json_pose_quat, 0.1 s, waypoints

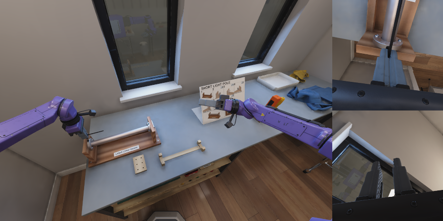R 569 -170 379, 27 96 -5, -71 24 66, 22. L 488 435 212, -1 3 -100, -93 -36 0, 3. Base. Head 0 45. Camera 132 0 760, 71 0 -71, 0 -100 0
{"right": {"position": [0.569, -0.170, 0.379], "rotation": [0.365, -0.206, 0.696, 0.583], "gripper": 0.022}, "left": {"position": [0.488, 0.435, 0.212], "rotation": [0.008, -0.825, 0.565, 0.012], "gripper": 0.003}, "base": [0.000, 0.000, 0.000], "head": [0.001, 0.785]}

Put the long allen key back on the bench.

{"right": {"position": [0.569, -0.171, 0.379], "rotation": [0.367, -0.209, 0.695, 0.582]}, "left": {"position": [0.488, 0.407, 0.237], "rotation": [0.008, -0.823, 0.568, 0.009], "gripper": 0.000}, "head": [-0.005, 0.787]}
